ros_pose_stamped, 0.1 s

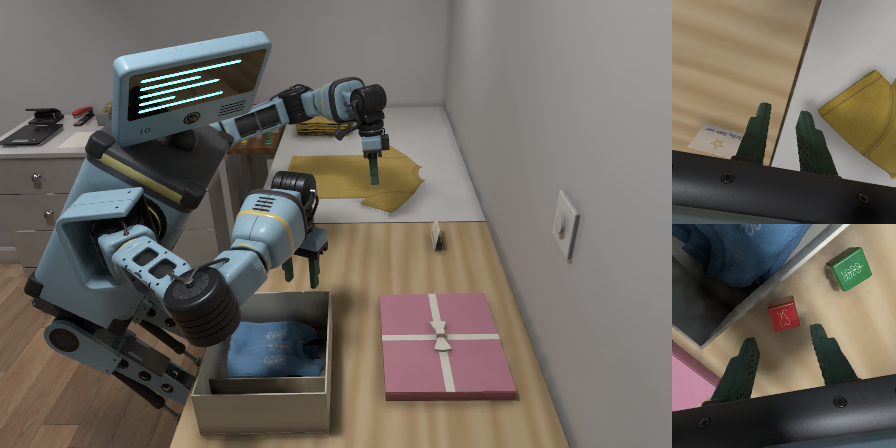R 429 -215 897, 0 0 -100, -91 41 0, 50. L 590 182 940, 7 -10 -99, 0 100 -10, 26. Base. Camera 569 -1177 1581, -6 87 -50, 100 4 -4
right_pose: {position: {x: 0.4291, y: -0.2148, z: 0.8974}, orientation: {x: -0.542, y: 0.841, z: 0.001, w: 0.001}}
right_gripper: {position: 0.0503}
left_pose: {position: {x: 0.5898, y: 0.1818, z: 0.9404}, orientation: {x: -0.004, y: 0.998, z: -0.050, w: 0.034}}
left_gripper: {position: 0.0260}
base: {forward: 0.0000, left: 0.0000, turn_left: 0.000}

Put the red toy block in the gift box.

right_pose: {position: {x: 0.4281, y: -0.2150, z: 0.8813}, orientation: {x: -0.551, y: 0.835, z: 0.001, w: 0.001}}
left_pose: {position: {x: 0.5898, y: 0.1815, z: 0.9404}, orientation: {x: -0.004, y: 0.998, z: -0.050, w: 0.034}}
base: {forward: -0.0002, left: 0.0000, turn_left: 0.000}
